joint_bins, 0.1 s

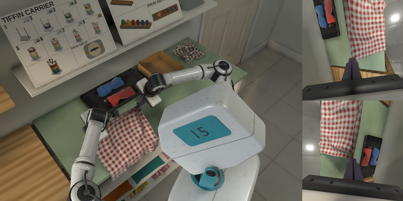R joints 112 63 -99 116 -102 87 -18, 505 -322 972, 43 -16 -89, 84 -30 45, 2. L joints 109 4 -101 71 -89 68 -42, 602 -58 972, 42 -16 -89, -84 31 -45, 2. Torso joints 290. Base. Camera 41 410 1942, 32 -59 -74, -87 -49 0

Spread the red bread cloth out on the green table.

128 127 128 127 128 128 127 0 127 127 128 125 128 128 126 0 128 128 128 128
